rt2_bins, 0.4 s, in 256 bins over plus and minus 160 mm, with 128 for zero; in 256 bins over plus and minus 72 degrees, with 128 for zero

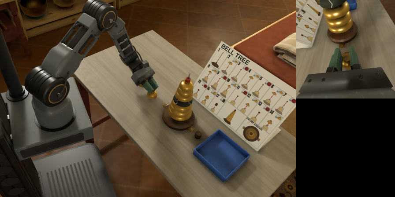R 506 38 818, 31 -86 -42, -94 -34 1, 21. Base. Camera 54 -736 1734, 33 58 -74, 91 -41 8

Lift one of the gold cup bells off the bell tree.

0 128 128 106 128 128 128 223 128 128 128
